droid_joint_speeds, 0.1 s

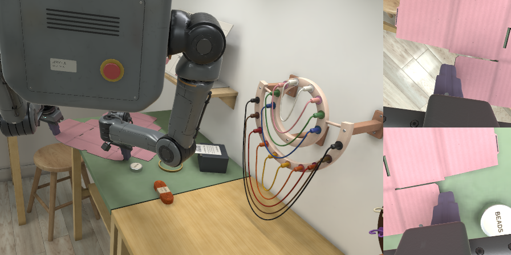R joints 8 0 -51 83 65 -75 13, 424 -60 22, 30 -16 -94, -45 -89 1, 0. L joints 17 -2 14 70 -19 -69 -22, 585 264 23, 31 -15 -94, -45 -90 -1, 0. Torso joints 506. Base. Camera -748 -139 722, 90 -13 -42, -8 -99 13

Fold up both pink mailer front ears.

[-0.33, 0.19, 0.41, 0.44, -0.63, 0.09, -0.23, 1.00, -0.56, -0.09, -0.20, 0.72, 0.31, -0.05, 0.31, 1.00, 0.000, 0.000, 0.000, 0.00]
